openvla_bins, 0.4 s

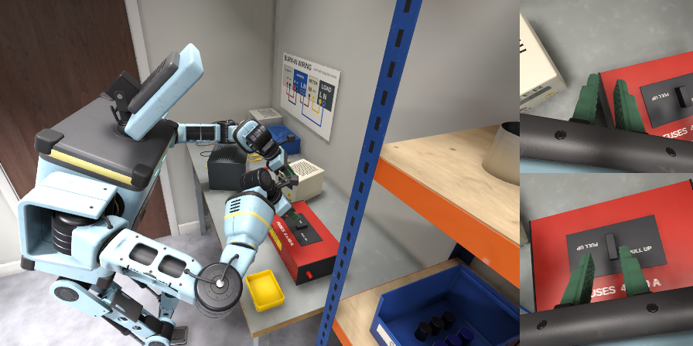R 113 136 908, 59 53 61, 36 51 -79, 30. L 128 20 1032, 63 69 36, -9 52 -85, 19. Base. Camera 746, 2 -85 -52

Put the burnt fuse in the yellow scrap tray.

145 152 146 128 128 128 70 128 128 128 128 128 128 44 128 128 128
